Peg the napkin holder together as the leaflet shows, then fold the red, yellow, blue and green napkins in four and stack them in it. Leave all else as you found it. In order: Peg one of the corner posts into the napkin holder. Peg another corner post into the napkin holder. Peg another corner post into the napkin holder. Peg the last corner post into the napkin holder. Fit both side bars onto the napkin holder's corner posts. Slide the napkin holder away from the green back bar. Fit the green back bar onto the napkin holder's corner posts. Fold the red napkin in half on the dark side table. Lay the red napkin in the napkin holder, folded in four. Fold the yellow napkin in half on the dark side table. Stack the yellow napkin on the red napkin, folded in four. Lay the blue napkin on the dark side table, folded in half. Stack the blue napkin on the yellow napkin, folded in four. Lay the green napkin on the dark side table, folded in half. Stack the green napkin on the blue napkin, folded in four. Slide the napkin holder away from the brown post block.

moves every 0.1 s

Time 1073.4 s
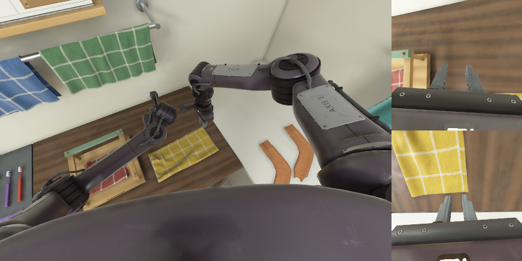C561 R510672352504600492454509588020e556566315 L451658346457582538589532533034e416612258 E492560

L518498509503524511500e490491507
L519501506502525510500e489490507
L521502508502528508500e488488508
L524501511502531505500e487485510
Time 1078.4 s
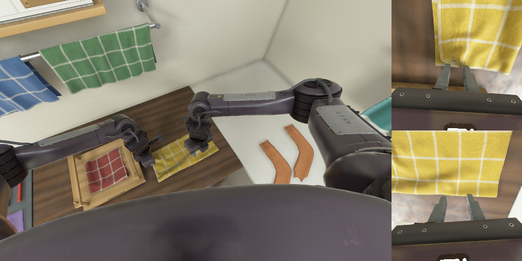C561 R503671315499600499580501560038e572578309 L447685309500600500547500412024e393585269 E492560

R497503491501511500500 L500507499
R498502494500507500500 L501503499
L501501499
R501500498500501500500
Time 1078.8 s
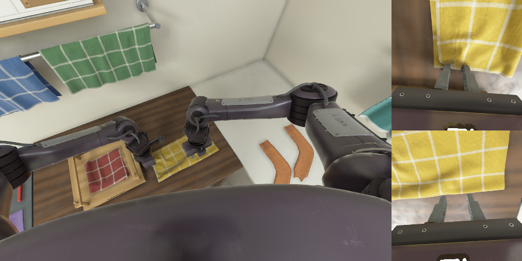C561 R502672313500600500588501547038e572580309 L447688309500600500547500412024e394586269 E492560

hold
hold
L501499499
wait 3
L500500499500500500504
hold
L500499499500500500508
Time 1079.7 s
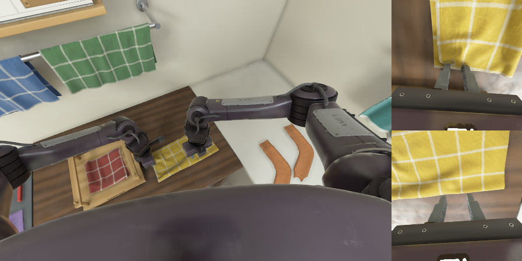C561 R502672312500600500588501547038e572580308 L447688309500600500547500412024e394586269 E492560

L500500500
L500501501500500500511
L500501501
L499500501500500500504
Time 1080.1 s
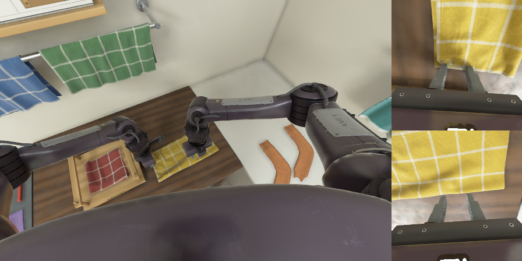C561 R502672312500600500588501547038e572580308 L447688309500600500547500412036e394585269 E492560

L498500501
L498501501500500500504
L498501501
L498500501
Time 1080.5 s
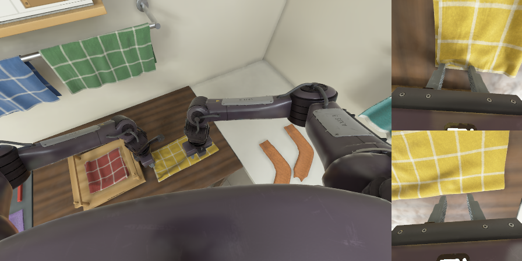C561 R502672312500600500588501547038e572580308 L446688310500600500547500412044e393585269 E492560

L498501501
L498501501
hold
L499500500
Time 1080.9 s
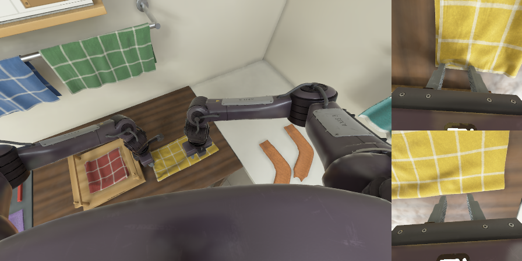C561 R502672312500600500588501547038e572580309 L446688311500600500547500412044e393585269 E492560

L500498500
L500494500
L502486502
L504478506
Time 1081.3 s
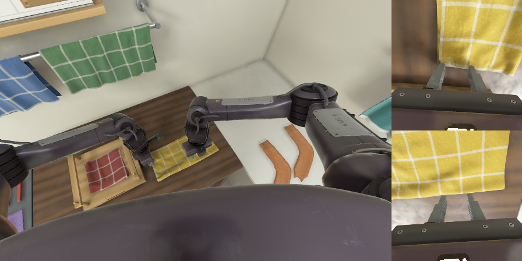C561 R502672312500600500588501547038e572580308 L445686311500600500547500412044e393584269 E492560

L508475515
L513476524
L511484520
L505493509
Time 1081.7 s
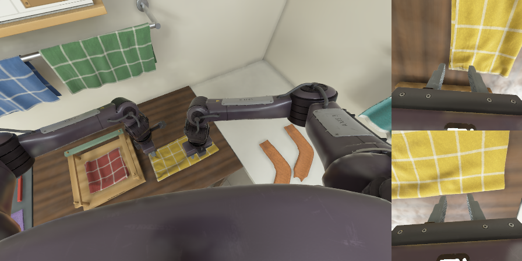C561 R502672312500600500588500547038e572580308 L449676319500600500547500412044e397582275 E492560

R500499499
hold
hold
hold
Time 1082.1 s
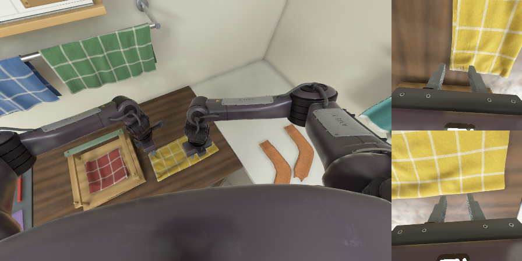C561 R502672312500600500588500547038e572580308 L450676320500600500547500412044e397582275 E492560

hold
hold
L500500499
hold
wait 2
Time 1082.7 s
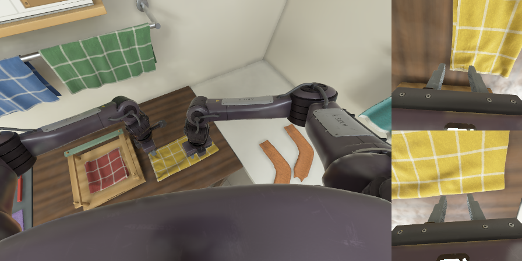C561 R502672312500600500588501547038e572580308 L450676320500600500547500412044e397582275 E492560

R500500499 L503499501500504500500
R499501498 L506499503500509500500
R498501497 L508499505501513500500
R498501497 L510498507501516500497
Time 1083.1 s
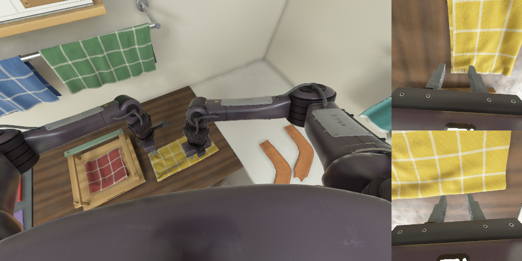C561 R501673312500600500588501547038e571580308 L452676321500600500536500407044e398581276 E492560

R497501497 L511498507500518500500
R497502497 L511499507500519500500
R497502497 L511499507500519500500
R497501497 L511498507500518500500
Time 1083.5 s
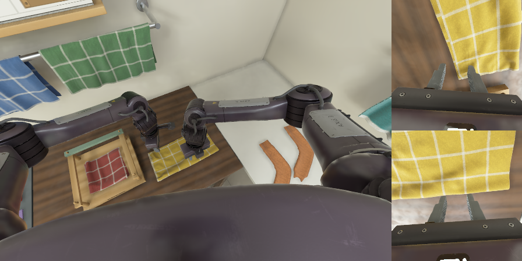C561 R500673311500600500588501547038e570581308 L455676324500600500512500401042e403580281 E492560

R497501497 L511499507500517500500e513494512
R497502497 L511499506501517500500
R497502497 L510498507501518500500
R497501497 L511498507500518500497
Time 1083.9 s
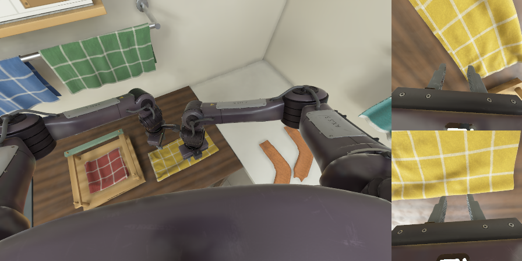C561 R498675310500600500588501547038e568582308 L461676328500600500481500402041e407578285 E492560

R496501497 L511499507500518500500
R496501497 L511499506500518500500
R497501497 L510498507500518500500
R497501497 L511498507501518500500
